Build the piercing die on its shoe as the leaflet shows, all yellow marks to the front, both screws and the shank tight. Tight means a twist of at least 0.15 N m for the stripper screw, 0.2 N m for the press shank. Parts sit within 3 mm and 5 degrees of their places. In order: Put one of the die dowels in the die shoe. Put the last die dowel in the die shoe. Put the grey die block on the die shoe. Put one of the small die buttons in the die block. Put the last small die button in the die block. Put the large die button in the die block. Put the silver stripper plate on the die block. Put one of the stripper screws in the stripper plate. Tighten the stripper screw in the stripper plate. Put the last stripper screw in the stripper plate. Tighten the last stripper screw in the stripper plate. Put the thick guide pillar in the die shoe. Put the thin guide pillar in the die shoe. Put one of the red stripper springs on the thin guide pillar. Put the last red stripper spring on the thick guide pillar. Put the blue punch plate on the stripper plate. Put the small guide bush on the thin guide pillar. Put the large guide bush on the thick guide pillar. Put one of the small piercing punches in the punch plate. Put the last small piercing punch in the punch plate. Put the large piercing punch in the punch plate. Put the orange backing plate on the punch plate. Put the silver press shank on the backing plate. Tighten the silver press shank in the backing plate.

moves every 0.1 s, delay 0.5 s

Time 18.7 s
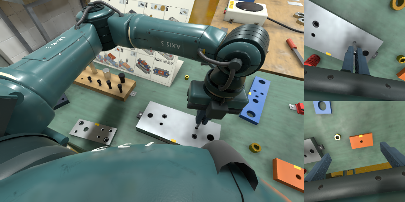C552 R590560275500600500591500458110e628525214 L532586297500600500599500485006e468539334 E524552

L500505500
L500506500
L500506500
L500505500
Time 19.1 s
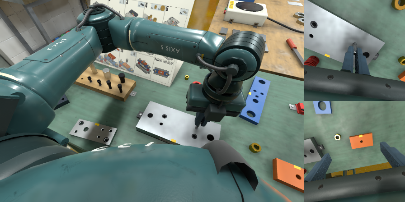C552 R590560275500600500591500458110e628525214 L532588297500600500599500485006e467541334 E524552

L500503500
hold
hold
L500501500500500500512
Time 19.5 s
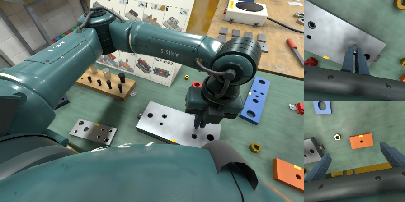C552 R590560275500600500591500458110e628525214 L532591297500600500599500485006e467542334 E524552

hold
hold
hold
L500494500
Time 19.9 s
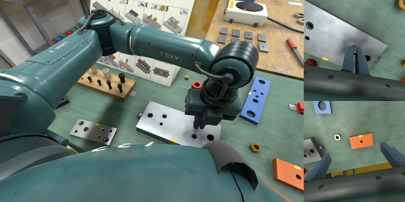C552 R590560275500600500591500458110e628525214 L532592297500600500599500485006e467542334 E524552

L500484500
L492478505
L477479512
L464483519500500500506
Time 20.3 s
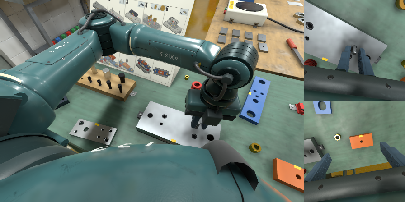C552 R590560275500600500591500458110e628525214 L532592297500600500599500485018e467542334 E524552

L457488522
L454492523
L453495525
L454496525
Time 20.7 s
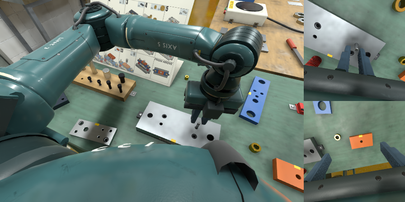C552 R590560275500600500591500458110e628525214 L527584300500600500599500485018e462538336 E524552

L454497524
L453497524
L453498524e446497479
L453498524
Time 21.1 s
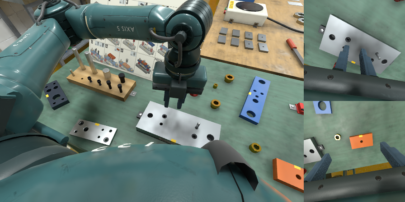C552 R590560275500600500591500458110e628525214 L508580310500600500599500485024e438537337 E524552

L454498525
L454499525
L454500525
L454500524
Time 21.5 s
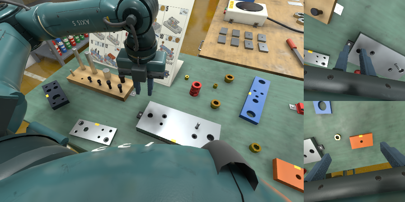C552 R590560275500600500591500458110e628525214 L487579321500600500599500485024e414537329 E524552

L453500524
L453500525
L454501525
L454502525500501500500
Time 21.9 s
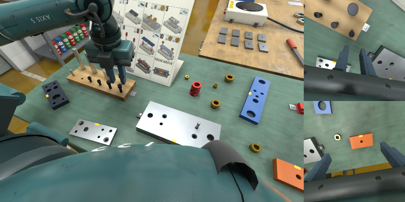C552 R590560275500600500591500458110e628525214 L467578332500600501599500485024e395537316 E524552

L453502525
L454504524500500501500
L455506523
L461509520
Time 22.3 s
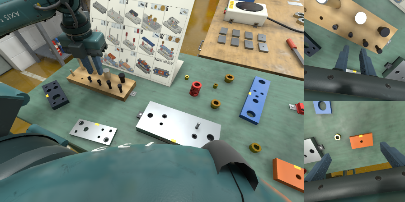C552 R590560275500600500591500458110e628525214 L446578344500600500599500485024e383537304 E524552

L472512515
L485511509
L494505503
hold
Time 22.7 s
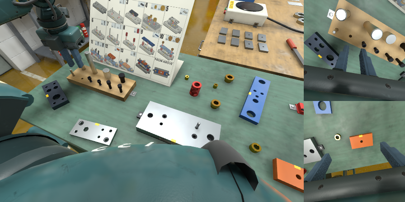C552 R590560275500600500591500458110e628525214 L425580354500600500599500484024e379536296 E524552

hold
hold
hold
L501509500
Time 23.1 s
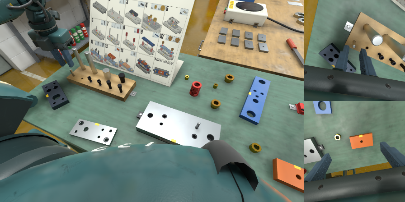C552 R590560275500600500591500458110e628525214 L417584359500600500599500484024e378536295 E524552

L501518500
L501520500
L500516500
L500509500
hold
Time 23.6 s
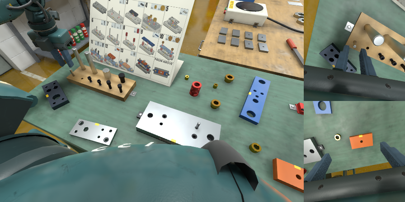C552 R590560275500600500591500458110e628525214 L417584359500600501599500484024e378536295 E524552

hold
L500500500500500500476
hold
hold
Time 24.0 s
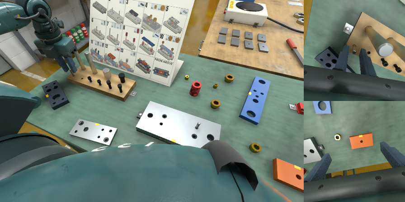C552 R590560275500600500591500458110e628525214 L417592359500600500599500484024e378536295 E524552

hold
hold
hold
hold
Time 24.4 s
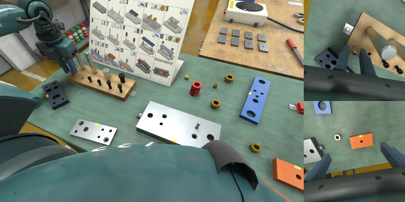C552 R590560275500600500591500458110e628525214 L417592359500600500599500484014e378536295 E524552

hold
L500489500
L502478499
L509471494
L520470488
L531475480
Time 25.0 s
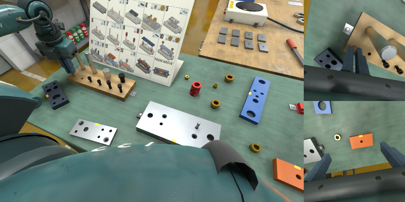C552 R590560275500600500591500458110e628525214 L417592359500600500599500484006e378536295 E524552

L540483474
L544490471
L545495471499500499500
Re500500499 L546497471e511499518
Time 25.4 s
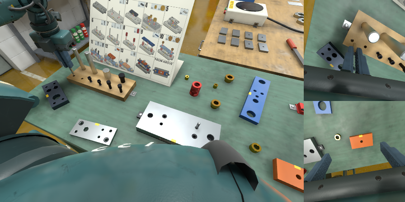C552 R590560275500600500591500458110e628525214 L422581356500600501599500484006e378536295 E524552

L546499470
L546500470
L546502470
L546502471
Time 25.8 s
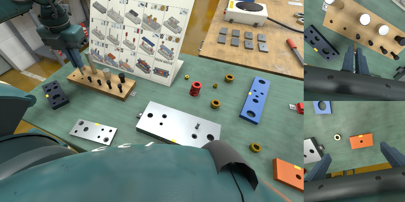C552 R590560275500600500591500458110e628525214 L440575344500600501599501484006e381537300 E524552

L546502471e534499534
Re500499499 L546503471e539497533
L545504470
L545505470
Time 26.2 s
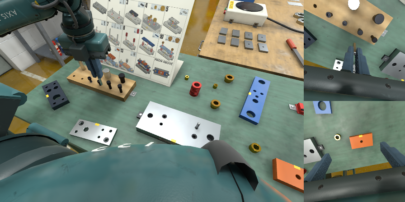C552 R590560275500600500591500458110e628526214 L460576330500600500599500484006e390537312 E524552

L545506471
L545509472
L542511473e556500516
L532513479
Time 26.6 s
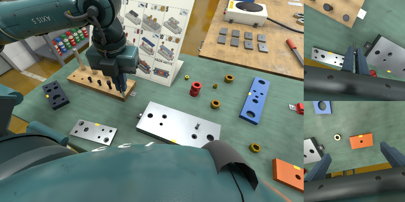C552 R590560275500600500591500458110e628525214 L480577317500600500599500484006e407536326 E524552

L520514487501500499500
L510509494
L503503498
hold
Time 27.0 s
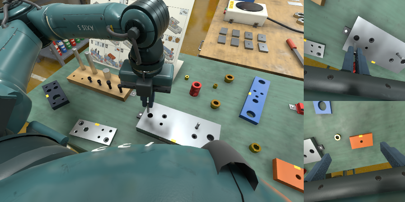C552 R590560275500600500591500458110e628525214 L500581304499600500599501484006e433537336 E524552

hold
hold
L499501501
L499503502
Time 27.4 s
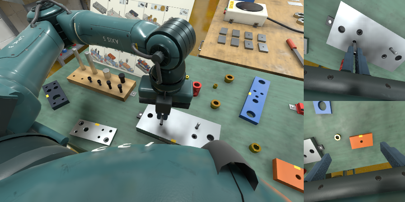C552 R590560275500600500591500458110e628525214 L505585301500600500599500484006e440539337 E524552

L500505501
L500505500
L500505500
L500505500
L500505500
L500505500
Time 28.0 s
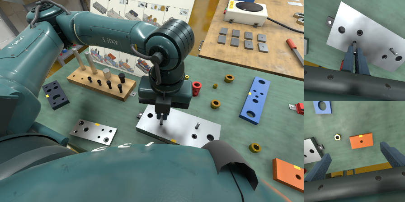C552 R590560275500600500591500458110e628525214 L505586301500600501599500484006e440539337 E524552

L500505500
L500505500
L500505500
L500505500
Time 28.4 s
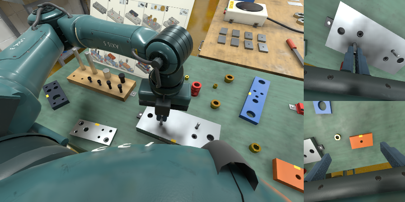C552 R590560275500600500591500458110e628525214 L505588301500600500599500484006e440540337 E524552

L500505500
L500505500
hold
hold
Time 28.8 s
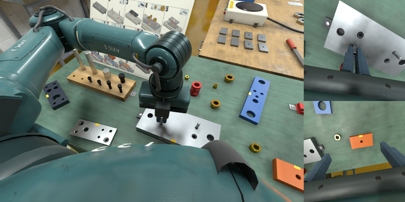C552 R590560275500600500591500458110e628525214 L505590301500600500599500484006e439542337 E524552

L500501500500500500512
hold
hold
hold
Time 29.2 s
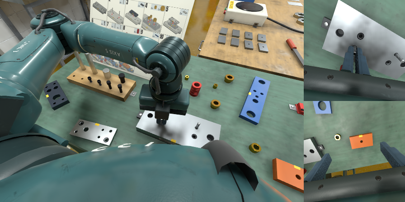C552 R590560275500600500591500458110e628525214 L505592301500600501599500484006e439543337 E524552

L500498500
L499489500
L497480501500499500500
L483479506500496500500
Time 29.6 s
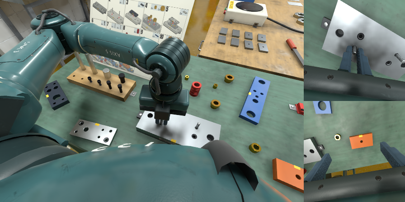C552 R590560275500600500591500458110e628525214 L505592301500600501599500484018e439543337 E524552

L466483512499492500540
L455490515499489500540
L452495517500488500540
L451498517500488501540
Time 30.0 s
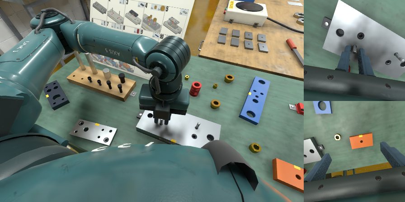C552 R590560275500600500591500458110e628525214 L505589301500600501599500484018e439541337 E524552

L450500517500488501537
L450502518500488500500
L451502518500488500500
L451503518500489501500
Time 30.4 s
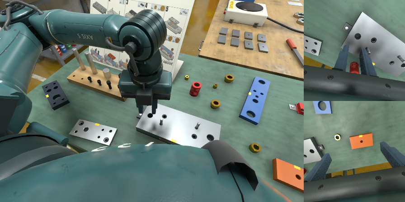C552 R590560275500600500591500458110e628525214 L489583307501600500600499498034e416539330 E524552

L451503518500489501500
L450504518500488500500
L451504517500488500500
L451505517500488501500e482497459
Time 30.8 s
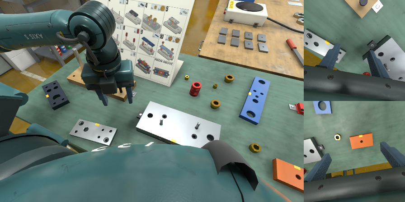C552 R590560275500600500591500458110e628525214 L467583315501600500599499516070e390538312 E524552

L451506518500488501500e487499464
L451506518500488500500e491498468
L451507517500488500500e494498474
L452510517500488501500e496497480
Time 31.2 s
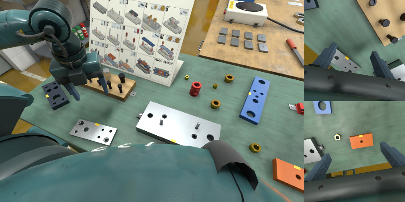C552 R590560275500600500591500458110e628525214 L445584323501600500594499533076e376535290 E524552

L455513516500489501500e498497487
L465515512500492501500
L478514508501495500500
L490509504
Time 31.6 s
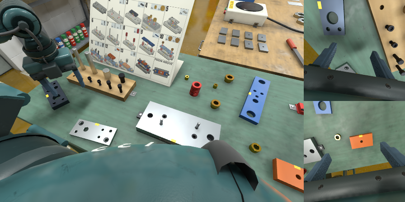C552 R590560275500600500591500458110e628525214 L424587331501600500587500550076e371534275 E524552

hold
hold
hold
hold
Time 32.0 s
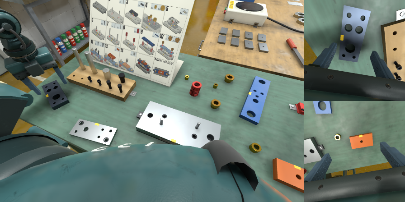C552 R590560275500600500591500458110e628525214 L406593337500600500579500562076e371533271 E524552

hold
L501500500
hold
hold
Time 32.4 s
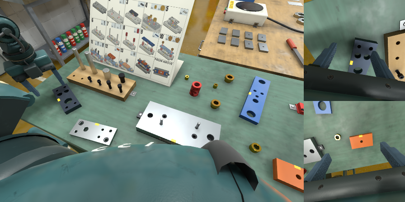C552 R590560275500600500591500458110e628525214 L405594338500600500578500563076e371533271 E524552

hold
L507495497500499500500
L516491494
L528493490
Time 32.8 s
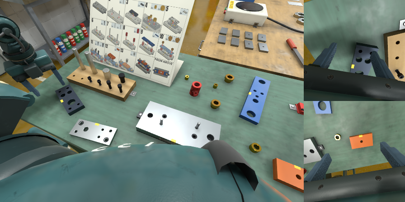C552 R590560275500600500591500458110e628525214 L405594338500600500578500563076e371533271 E524552

L535499487
L529505488
L520508492500499500500
L510506496
hold
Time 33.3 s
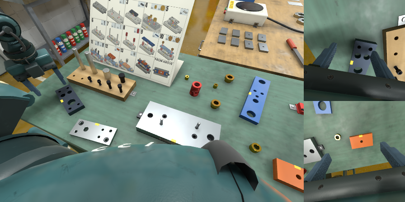C552 R590560275500600500591500458110e628525214 L410592336500600500577500563076e371533272 E524552

hold
hold
hold
hold
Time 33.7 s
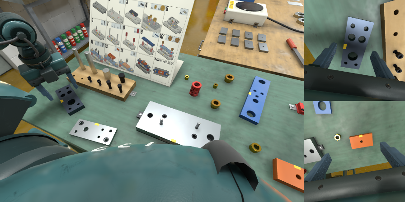C552 R590560275500600500591500458110e628525214 L421594331500600500577500564076e371533275 E524552

L499500500
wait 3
L500509500500499500500
L499518500
L499518500500499500500
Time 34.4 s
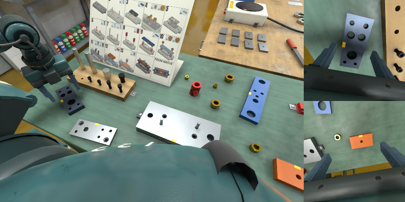C552 R590560275500600500591500458110e628525214 L421594331500600500577500564076e371533275 E524552

L500515500
L500508501
L500503500
hold
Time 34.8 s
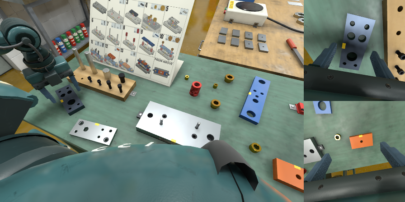C552 R590560275500600500591500458110e628525214 L421598331500600500576500565076e371533276 E524552

L500500500500500500460
L500499500500500500460
L500499500500500500460
L500500500500500500460
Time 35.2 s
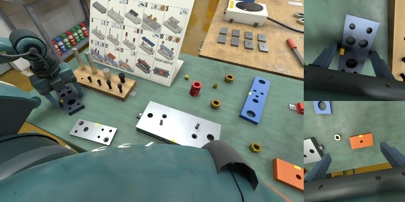C552 R590560275500600500591500458110e628525214 L421602331500600500576500565076e372533276 E524552

L500500500500500500460
L500500500500500500490
L500500500500500500490
L500500500500500500490
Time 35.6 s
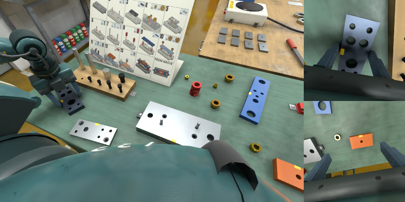C552 R590560275500600500591500458110e628525214 L421602331500600500576500565057e372533276 E524552

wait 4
L505491498500499500500e499504499
L512481496500498500500
L526476493500496500500
L539475488500494500500
L546479486500494500500
L548483486500493500500
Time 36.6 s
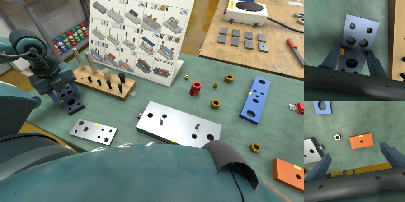C552 R590560275500600500591500458110e628525214 L421602331500600500576500565056e372533276 E524552

L548487485500493500500
L549488485500493499500
L549489484500493499500
Re500501500 L549489484500494500500e537503550
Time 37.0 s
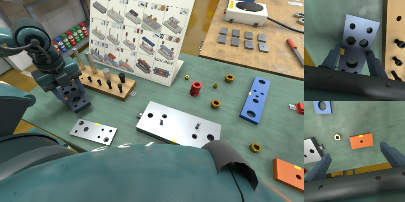C552 R590560275500600500591500458110e628525214 L434592327500600500571500571056e374535285 E524552

L549490485500494500500e543501549
L549490485500493500500e549498546
L549491485500493499500e553496541
L549492485501493499500
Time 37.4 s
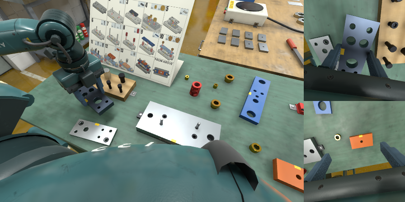C552 R590560275500600500591500458110e628525214 L456588320500600500563500578056e385538305 E524552

L549493484500493500500
L549494484500493500500
L548497485500493499500
L546499486500494499500
